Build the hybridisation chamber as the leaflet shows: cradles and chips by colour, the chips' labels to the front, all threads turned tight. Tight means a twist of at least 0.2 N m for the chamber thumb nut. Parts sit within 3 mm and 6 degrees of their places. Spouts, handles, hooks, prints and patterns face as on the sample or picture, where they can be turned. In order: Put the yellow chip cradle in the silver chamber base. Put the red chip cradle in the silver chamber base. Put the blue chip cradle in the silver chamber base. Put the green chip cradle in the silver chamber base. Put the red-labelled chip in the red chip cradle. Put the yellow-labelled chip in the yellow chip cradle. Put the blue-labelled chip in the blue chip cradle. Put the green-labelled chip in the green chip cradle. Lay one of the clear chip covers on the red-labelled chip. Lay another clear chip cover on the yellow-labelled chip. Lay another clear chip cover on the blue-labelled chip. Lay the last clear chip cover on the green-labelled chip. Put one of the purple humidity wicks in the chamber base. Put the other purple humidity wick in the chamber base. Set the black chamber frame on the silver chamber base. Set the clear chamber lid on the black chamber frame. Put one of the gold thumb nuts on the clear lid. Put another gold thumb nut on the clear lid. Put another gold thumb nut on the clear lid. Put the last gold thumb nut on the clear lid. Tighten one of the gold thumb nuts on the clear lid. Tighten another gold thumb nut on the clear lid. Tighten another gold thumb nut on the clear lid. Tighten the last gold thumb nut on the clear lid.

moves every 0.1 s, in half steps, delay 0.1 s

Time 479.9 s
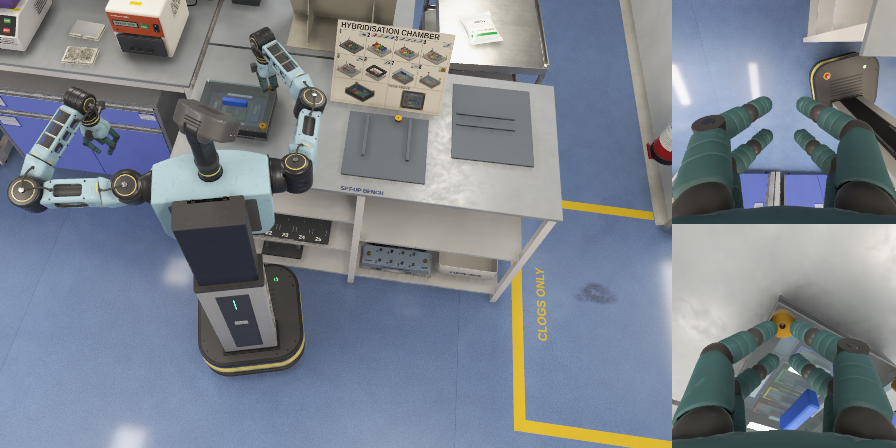C561 R445889611500600500537500407012t519486630i519514631m481514630r481486630e487842546 L320871526500600500599500486021t519519631i519481631m481481631r481518631e293837457

Ri500501500
hold
hold
Ri500499500m500499500r500501500
Rt500505498i500494498m500494498r500506498
Rt500508497i500489496m500490496r500510496
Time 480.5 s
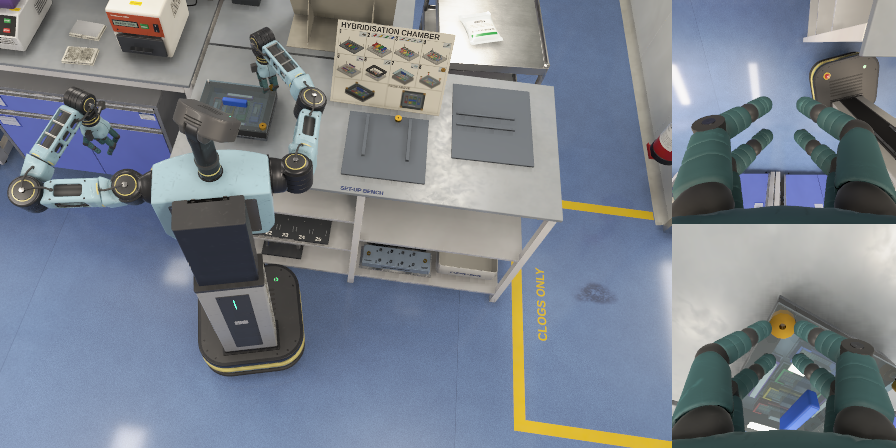C561 R445889611500600500537500407019t519481631i519517631m481516631r481484631e487842546 L320871526500600500599500486021t519519631i519481631m481481631r481518631e293837457

Rt500502500i500501501m500501501r500499501
R504496498t500497501i500505502m500506502r500494502
R507484498t500495502i500507502
R515472497t500495502r500496501
R543464490t500499500i500502500
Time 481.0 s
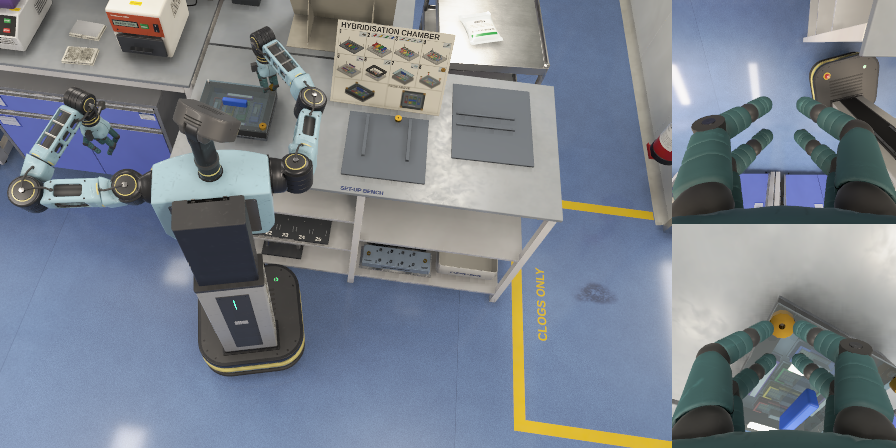C561 R446888611500600500537500407018t519482631i519517631m481517631r481483631e487841546 L320871526500600500599500486021t519519631i519481631m481481631r481518631e293837457

R575466481
R607476476
R623488473
R632496472
R633498471
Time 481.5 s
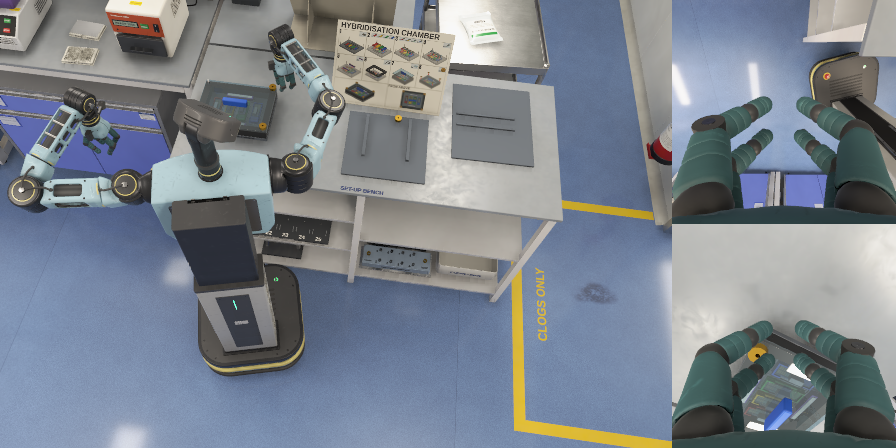C561 R464883607500600501537501407020t519482631i519518631m481518631r481483631e501840543 L320871526500600500599500486021t519519631i519481631m481481631r481518631e293837457

R633498471
R633500471
R635500472
R635500472
R633498471
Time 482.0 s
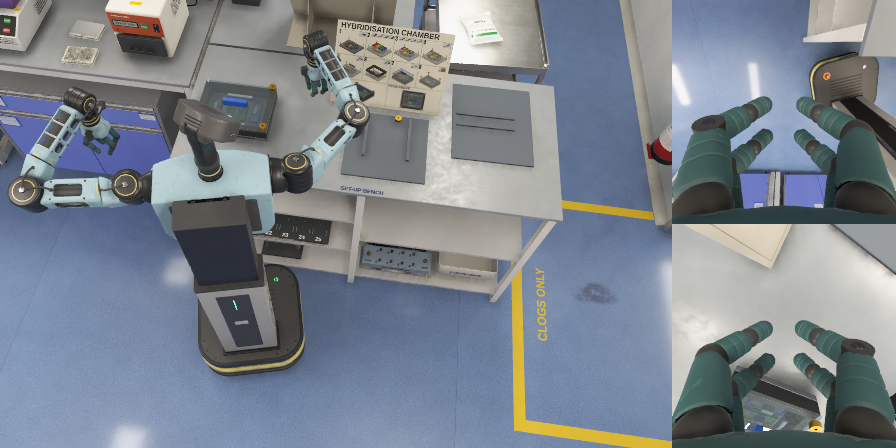C561 R493883602500600501537501407020t519482631i519518631m481518631r481483631e520841533 L320871526500600500599500486021t519519631i519481631m481481631r481518631e293837457

R633498471
R633498471
R633500471
R633500471
R633498471
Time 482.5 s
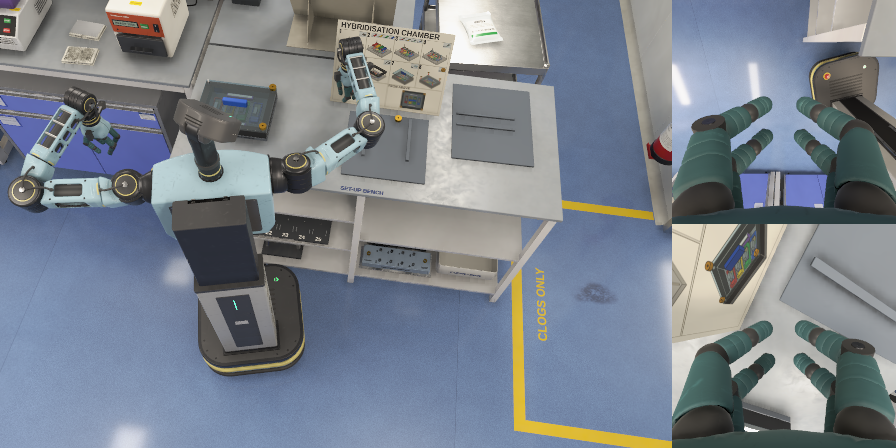C561 R521883596499600500537501407020t519482631i519518631m481518631r481483631e531840522 L320871526500600500599500486021t519519631i519481631m481481631r481518631e293837457

R631498469
R630500471
R630504471
R626512473
R607530476
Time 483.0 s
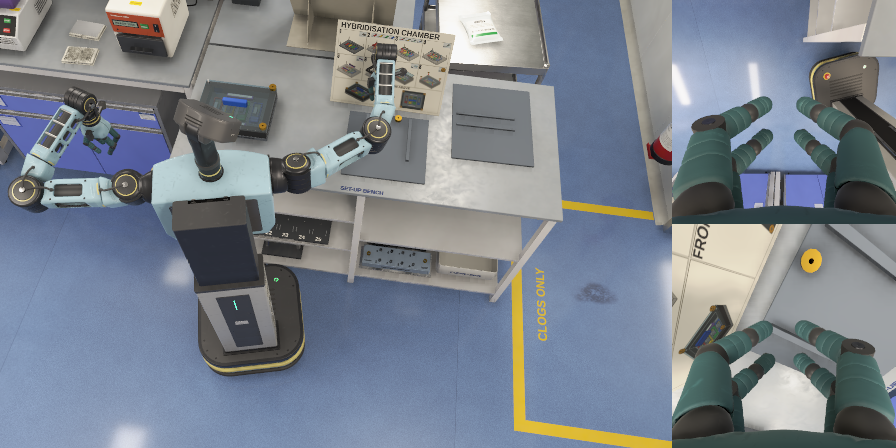C561 R550883590499600500537500407020t519482631i519518631m481518631r481483631e536839516 L320871526500600500599500486021t519519631i519481631m481481631r481518631e293837457

R582550482
R548556489
R522550494
R505530496
hold
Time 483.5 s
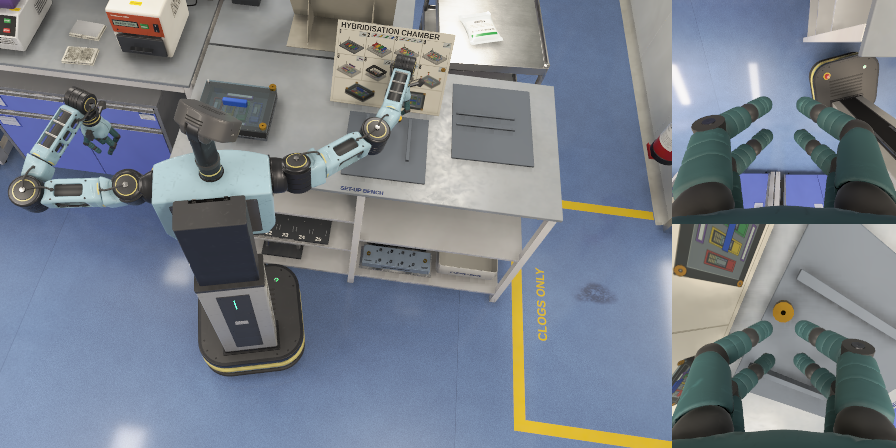C561 R563893588499600500537500407020t519482631i519518631m481518631r481483631e535841516 L320871526500600500599500486021t519519631i519481631m481481631r481518631e293836457

hold
hold
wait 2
R496498499
hold
hold
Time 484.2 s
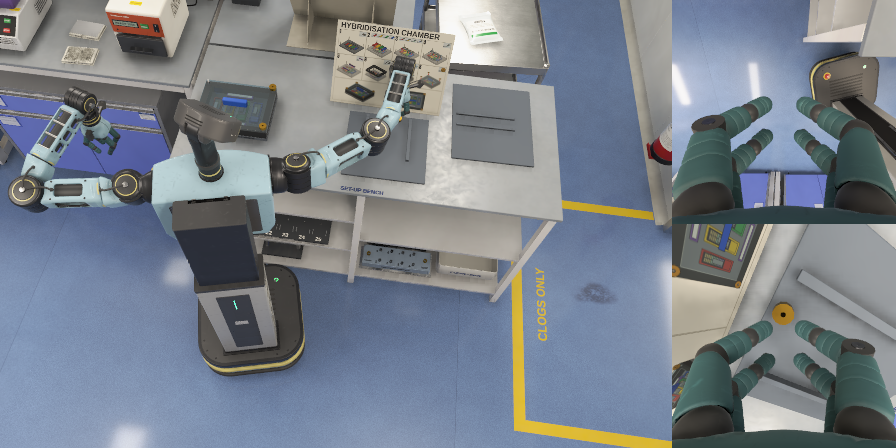C561 R563894588500600500537500407020t519482631i519518631m481518631r481483631e536841516 L320871526500600500599500486021t519519631i519481631m481481631r481518631e293836457

hold
hold
R498510499
R498520499
R497532498
R497538498
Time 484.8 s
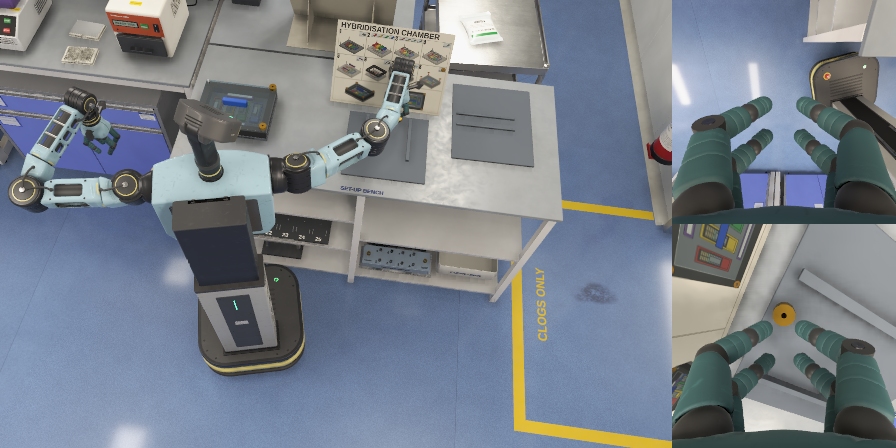C561 R563896588500600500537500407020t519482631i519518631m481518631r481483631e536842516 L320871526500600500599500486021t519519631i519481631m481481631r481518631e293836457

R498536496
R500530497
R500518497
hold
hold
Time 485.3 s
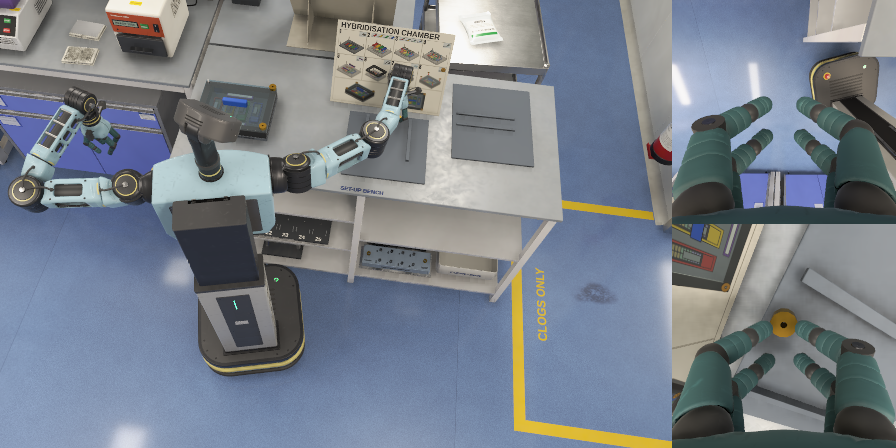C561 R563903588500600500537500407020t519482631i519518631m481518631r481483631e535844516 L320871526500600500599500486021t519519631i519481631m481481631r481518631e293836457

Rt500504500i500495500m500495500r500505500
hold
Rt500502500i500498500m500495500r500505500
hold
Rt500504498i500492497m500494497r500505497
